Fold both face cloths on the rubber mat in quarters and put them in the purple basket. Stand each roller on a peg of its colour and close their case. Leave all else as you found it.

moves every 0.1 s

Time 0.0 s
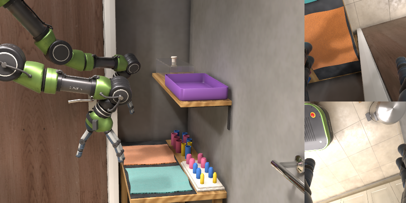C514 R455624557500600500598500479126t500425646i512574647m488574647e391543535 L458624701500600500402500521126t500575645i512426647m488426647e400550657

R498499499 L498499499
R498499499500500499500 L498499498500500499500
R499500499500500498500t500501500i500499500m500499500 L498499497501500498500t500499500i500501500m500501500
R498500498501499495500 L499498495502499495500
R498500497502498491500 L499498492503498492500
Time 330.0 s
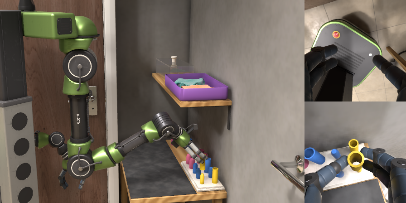C514 R550653623571570498500497400017t500483645i512516646m488517647e432648597 L406710676500600500598500481055t500537645i512464647m488464646e308638652

R499504495
hold
hold
hold
R500502500
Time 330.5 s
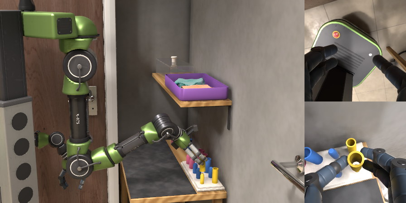C514 R549654622571570497499497400017t500483645i512516646m488517647e431648597 L406710676500600500598500481055t500537645i512464647m488464646e308638652

R501504500500500502500
R501509500499500503500
R501512500499500504500
R500515500
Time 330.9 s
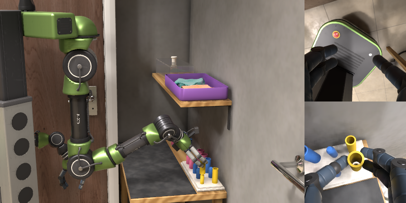C514 R550657622569572496499496400017t500483645i512516646m488517647e432648597 L406710676500600500598500481055t500537645i512464647m488464646e308638652

R500516500
R499518499
R499518499
R499516499
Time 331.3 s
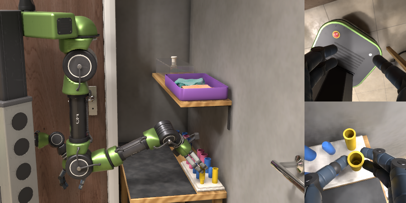C514 R550663622568573496499496400017t500483645i512516646m488517647e430648597 L406710676500600500598500481055t500537645i512464647m488464646e308638652

R499514500
R499511500
R499508500
hold
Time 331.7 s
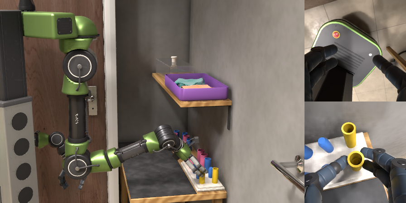C514 R550667622568573496499496400017t500483645i512516646m488517647e429647597 L406710676500600500598500481055t500537645i512464647m488464646e308638652

Rm500492497
hold
hold
Rt500503499i500498499m500496499
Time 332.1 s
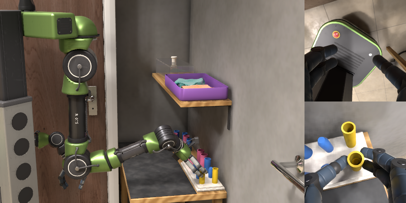C514 R550667622568573496499496400017t500482645i512516646m488517647e429647597 L406710676500600500598500481055t500537645i512464647m488464646e308638652

Rt500501500i500500501m500500501
Rt500499500i500502500m500502500
Rt500497500i500503500m500503500
Rt500496499i500504499m500504499
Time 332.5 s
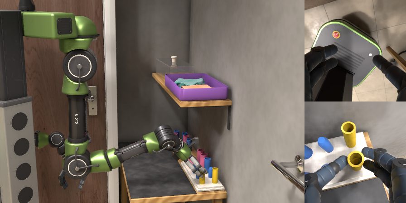C514 R550667622568573496499496400022t500480645i512519647m488520647e429647597 L406710676500600500598500481055t500537645i512464647m488464646e308638652

Rt500494500i500505500m500506500
Rt500496500m500504499
Ri500503500
hold
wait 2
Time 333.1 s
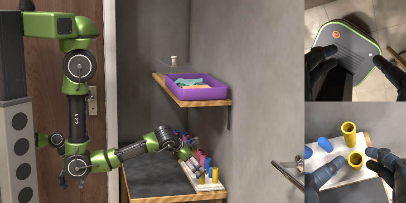C514 R550667622568573496499496400031t500476645i512524646m488524646e429647597 L406710676500600500598500481055t500537645i512464647m488464646e308638652

R500498500
R500496500t500499500
R500491500
R499487499
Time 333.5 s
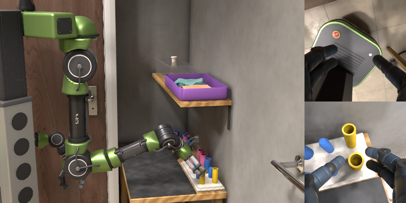C514 R550665622568573496499496400032t500475645i512524646m488524646e429647597 L406710676500600500598500481055t500537645i512464647m488464646e308638652

R499482499
R500479500
R500477507501499500500
R499477515501497500500
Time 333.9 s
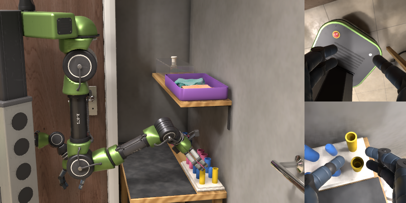C514 R550659624568573497500496400032t500475645i512524646m488524646e431648597 L406710676500600500598500481055t500537645i512464647m488464646e308638652

R498482526502495499500
R498487535503493499500
R498492542503492499500
R498495546503491498500
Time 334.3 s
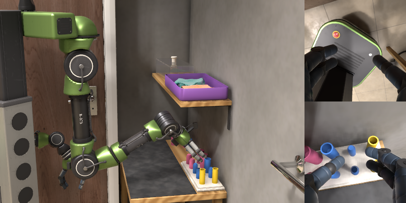C514 R550654636569572504507499400032t500475645i512524646m488524646e435648598 L406710676500600500598500481055t500537645i512464647m488464646e308638652

R497497548503491498500
R497499548503491499500t500499500i500501500
R497499548502491499500
R497500548502491499500
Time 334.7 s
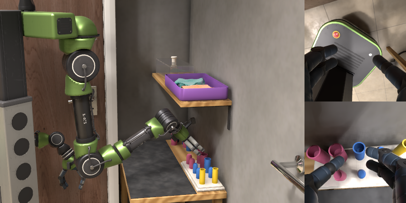C514 R549654653569571513518501402033t500474645i512525646m488524646e439648599 L406710676500600500598500481055t500537645i512464647m488464646e308638652

R497500549501491498500
R497501549501491498500m500501500
R497501549501492498500
R497501548501492498500
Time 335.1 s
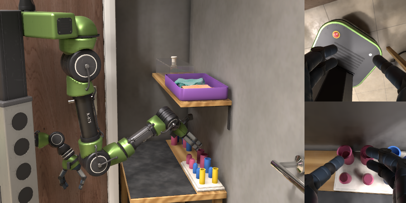C514 R548655670569569520527501404034t500474645i512525646m488525646e443647602 L406710676500600500598500481055t500537645i512464647m488464646e308638652

R497501548501492498500
R498501548501492498500t500499500i500501500
R497501548501492498500
R497501548501492498500
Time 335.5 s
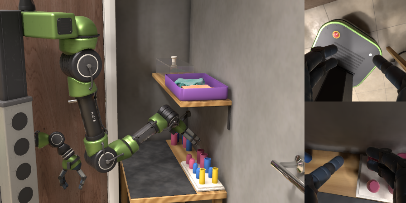C514 R548655687569567527536501407035t500473645i512525647m488525646e449646607 L406710676500600500598500481055t500537645i512464647m488464646e308638652

R497502548501492498500
R497502548501492498500
R497503548501492498500
R497503548501492498500
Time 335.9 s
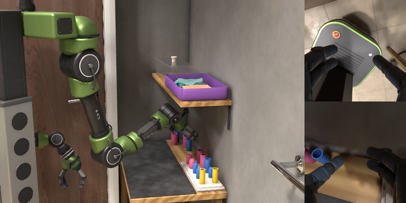C514 R547656704568566534544500410035t500473645i512526647m488525646e454644614 L406710676500600500598500481055t500537645i512464647m488464646e308638652

R497504547501492498500
R498504545501492498500
R498506542501492498500
R498508538501493498500
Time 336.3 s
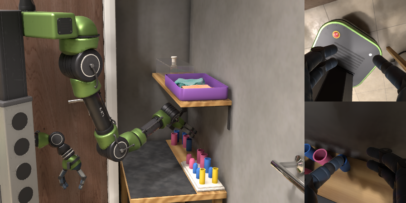C514 R547658720566564540552500415035t500473645i512526647m488525646e459641622 L406710676500600500598500481055t500537645i512464647m488464646e308638652

R498512532501494499500
R498515525
R498519515501497500500
R499521507
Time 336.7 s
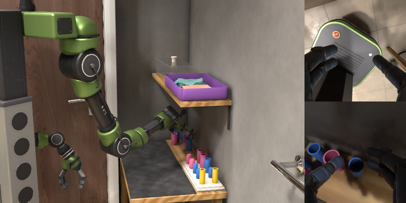C514 R547664728564563544556500417035t500473645i512526647m488525646e462639626 L406710676500600500598500481055t500537645i512464647m488464646e308638652

R499521501
R499519499
R499516499
R499512499
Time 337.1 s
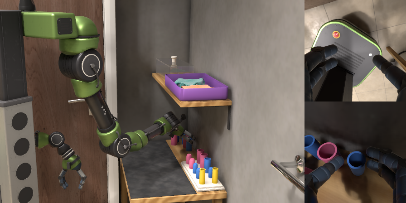C514 R547671728564563544557501418035t500473645i512526647m488525646e462639626 L406710676500600500598500481055t500537645i512464647m488464646e308638652

R500508499
R500505499
hold
hold
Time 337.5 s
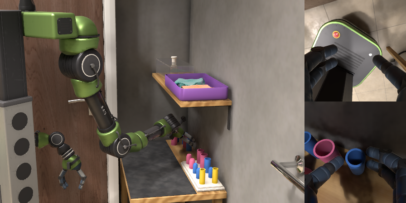C514 R547673728564563544557501418035t500473645i512526647m488525646e462639626 L406710676500600500598500481055t500537645i512464647m488464646e308638652

R499499500
Rt500504500i500496500m500496500
Ri500495500m500495500
Rt500504500i500495500
Rt500504500i500495500m500495500
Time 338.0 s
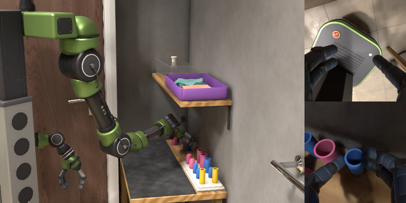C514 R547673728564563544557501418027t500477645i512521647m488521646e462639626 L406710676500600500598500481055t500537645i512464647m488464646e308638652

Rt500504500i500495500m500495500
Rt500499500i500495500m500500501
Rt500501500i500499500m500499500
Rt500504499i500498499m500497499
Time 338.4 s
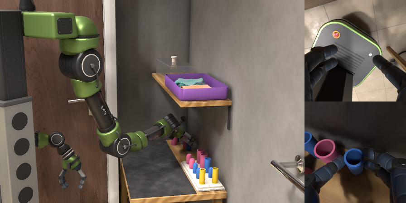C514 R547673728564563544557501418025t500477646i512518647m488520647e462639626 L406710676500600500598500481055t500537645i512464647m488464646e308638652

Rt500509498i500496499m500494498
Rt500507498i500496498m500495498
Ri500495498m500494498
Rt500506498
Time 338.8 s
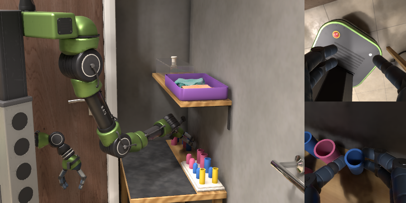C514 R547673728564563544557501418022t500479645i512518646m488519647e462639626 L406710676500600500598500481055t500537645i512464647m488464646e308638652

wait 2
R500496499
R500492499499500500500
R501485499
R501478498498501501500
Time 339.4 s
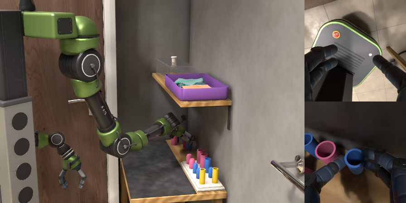C514 R547671728564563544557500418022t500479645i512518646m488519647e462639626 L406710676500600500598500481055t500537645i512464647m488464646e308638652

R501471493498502501500
R500467486497504501500
R500469476498505501500
R499472468498507500500
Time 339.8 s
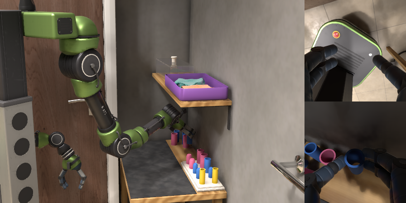C514 R547661724565565540554498416022t500479645i512518646m488519647e462639626 L406710676500600500598500481055t500537645i512464647m488464646e308638652

R499477462499508500500
R499481460500509500500t500507498
R499484459501510500500t500508497i500494498m500493498
R498487458501510500500t500509497
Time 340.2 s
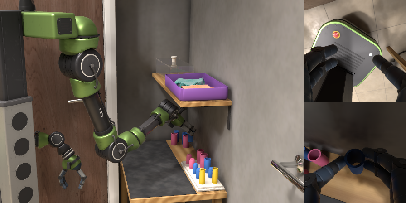C514 R547654711568566533545498411022t500479645i512518646m488519647e457642619 L406710676500600500598500481055t500537645i512464647m488464646e308638652

R498489457501510499500i500493498
R498491457501509499500m500492498
R499493457500509500500
R499494456500510500500
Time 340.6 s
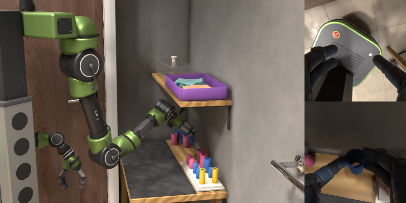C514 R546651696571565526535499406022t500480645i512518646m488519647e452645612 L406710676500600500598500481055t500537645i512464647m488464646e308638652

R499496456500510500500
R499498456500510500500
R499498456500510500500
R499499456500510500500
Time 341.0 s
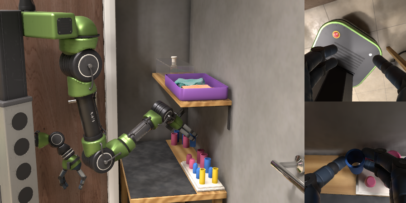C514 R546650681574565518524500403022t500480645i512518646m488519647e446647606 L406710676500600500598500481055t500537645i512464647m488464646e308638652

R499499456500510500500
R499500456500510500500
R499499456499510499500
R499500457499510499500
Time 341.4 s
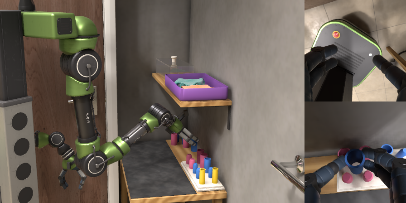C514 R546650666575565509513500401022t500480645i512518646m488519647e439647600 L406710676500600500598500481055t500537645i512464647m488464646e308638652

R499501458500510500500
R499502462500509500500
R499506469500507500500
R499510477499505500500
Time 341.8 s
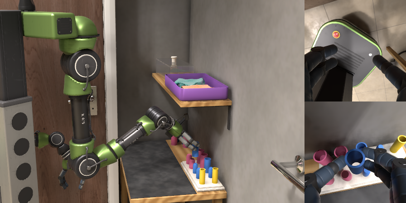C514 R546651652576565501502500400022t500480645i512518646m488519647e433648597 L406710676500600500598500481055t500537645i512464647m488464646e308638652

R499510485500504500500
R499508491
hold
hold
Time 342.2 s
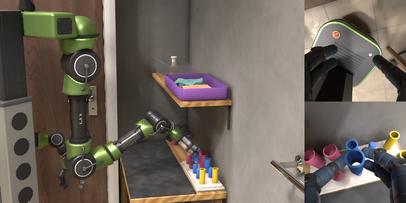C514 R545654648576565499499500400022t500480645i512518646m488519647e431648595 L406710676500600500598500481055t500537645i512464647m488464646e308638652

hold
hold
R500502499499500500500
R500504499499500501500
R500509499499500502500
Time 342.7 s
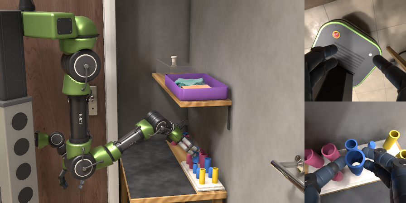C514 R546655648576565498499499400022t500480645i512518646m488519647e431648595 L406710676500600500598500481055t500537645i512464647m488464646e308638652

R500512499
R500515499
R499517499500500501500
R499518499
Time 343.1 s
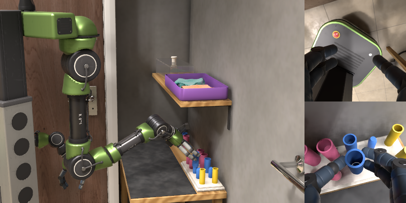C514 R546660648574567498499498400022t500480645i512518646m488519647e430647595 L406710676500600500598500481055t500537645i512464647m488464646e308638652

R499517499
R499516500
R499514500
R500510500
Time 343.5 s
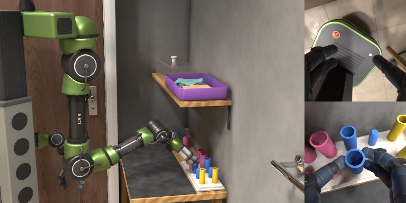C514 R545666648574567498499498400022t500480645i512518646m488519647e429647595 L406710676500600500598500481055t500537645i512464647m488464646e308638652

R500507500
hold
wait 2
Rt500506498i500495498m500494498
Rt500502500i500498500m500498500
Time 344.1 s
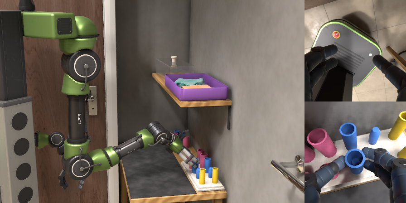C514 R546667648574567498499498400022t500479645i512518646m488520647e428647594 L406710676500600500598500481055t500537645i512464647m488464646e308638652

Rt500499500i500501500m500501500
Rt500498500i500502500m500502500
Rt500497500i500503500m500503500
Rt500496500i500504500m500504500
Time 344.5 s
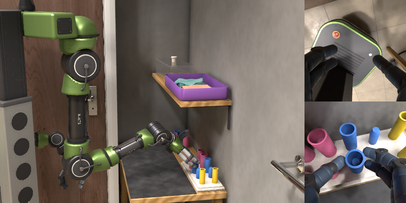C514 R546667648574567498499498400028t500476645i512521647m488522647e428647594 L406710676500600500598500481055t500537645i512464647m488464646e308638652

Rt500496500i500506500m500505500
hold
hold
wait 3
R499498499
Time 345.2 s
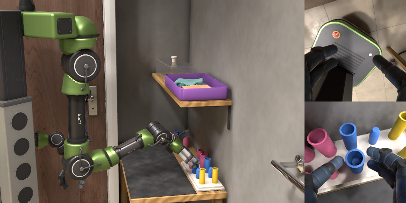C514 R546667648574567498499498400036t500473645i512526647m488526647e428647594 L406710676500600500598500481055t500537645i512464647m488464646e308638652

R499496499
R499492499
R500487499
R500482500
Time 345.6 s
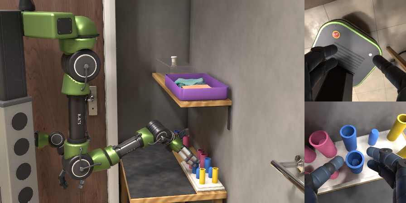C514 R545665648574567498499498400036t500473645i512526647m488526647e429647595 L406710676500600500598500481055t500537645i512464647m488464646e308638652

R500479501
R498477506500499500500
R497478513501498500500
R495482524501496500500
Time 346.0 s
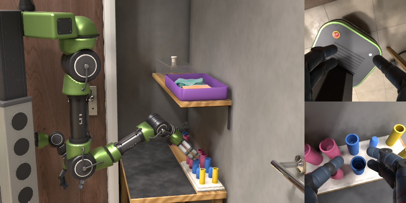C514 R545658650574567499500499400036t500473645i512526647m488526647e431648596 L406710676500600500598500481055t500537645i512464647m488464646e308638652

R494486534501494500500
R492491541501493500500
R491495545501493500500t500499500i500501500
R491497546501493500500
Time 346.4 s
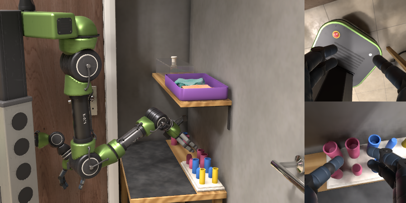C514 R543654663574567505507500400036t500473645i512526647m488526647e436648598 L406710676500600500598500481055t500537645i512464647m488464646e308638652

R491499547501493500500t500499500i500501500m500501499
R492500547501492501500
R491500547501492501500t500499500i500501500
R491500547501492500500m500501500
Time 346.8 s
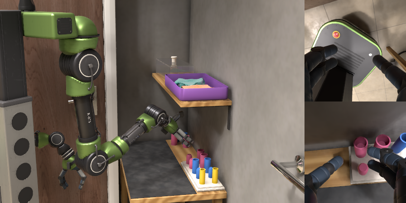C514 R540654680573567512515500401038t500472645i512527647m488527646e441647603 L406710676500600500598500481055t500537645i512464647m488464646e308638652

R491500547500493500500t500499500i500501500
R491500547500493500500
R491500547500493500500t500499500i500501500m500501500
R491501546501493500500
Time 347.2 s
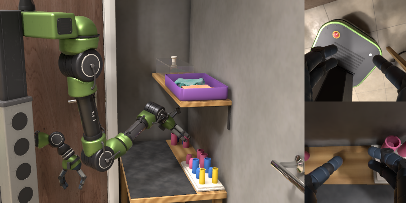C514 R538654696572567517523500403039t500471645i512528647m488528646e446646610 L406710676500600500598500481055t500537645i512464647m488464646e308638652

R491501546501493500500t500499500i500501500m500501500
R491501546500492500500m500501500
R491501547500492500500
R491502547500492500500
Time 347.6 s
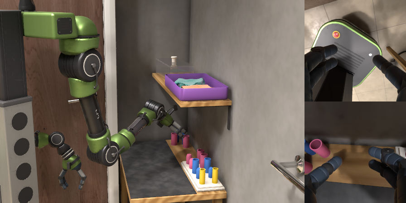C514 R535655713570567523531500405041t500470645i512529647m488529646e451644618 L406710676500600500598500481055t500537645i512464647m488464646e308638652

R491502547501493500500t500499500i500501500m500501500
R491502546501493500500
R491503546500493500500
R492504545500493500500
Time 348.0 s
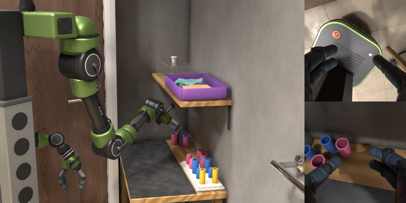C514 R532656729568567529539500408043t500469645i512529647m488529646e455641627 L406710676500600500598500481055t500537645i512464647m488464646e308638652

R492504544500493500500
R492506540501494500500
R493508537501494500500
R494512530501495500500
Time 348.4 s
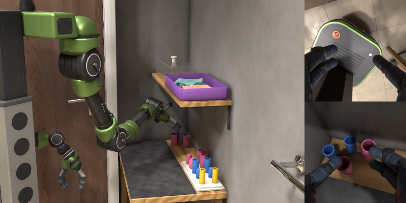C514 R530659744566567534546500411043t500469645i512529647m488529646e458636636 L406710676500600500598500481055t500537645i512464647m488464646e308638652

R495515524500496500500
R497519514
R498521506
R499521500
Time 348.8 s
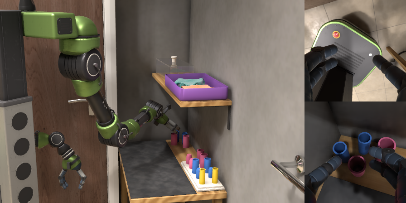C514 R529665751565567536548500413043t500469645i512529647m488529646e459634640 L406710676500600500598500481055t500537645i512464647m488464646e308638652

R499519499
R500515499
R500512499
R500508499
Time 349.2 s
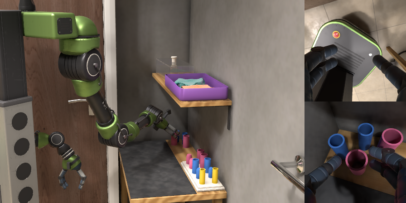C514 R529671751565567536549500413043t500469645i512529647m488529646e459634640 L406710676500600500598500481055t500537645i512464647m488464646e308638652

R500505499
hold
hold
hold
Rt500505500i500495500m500495500
